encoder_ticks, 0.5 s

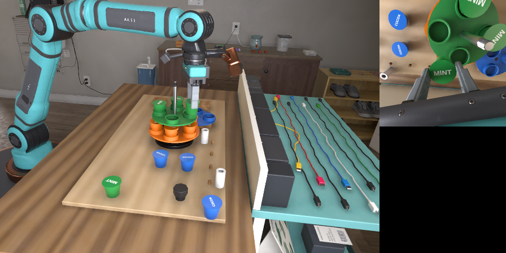R joints 24 24 66 0 89 -36, 829 -335 174, 0 -1 -100, -22 98 0, 47. Camera 820 -1137 492, 0 89 -45, 100 2 4
2316,2323,2804,2045,3060,1637,47

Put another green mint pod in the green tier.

2289,2297,2848,2046,3044,1694,45
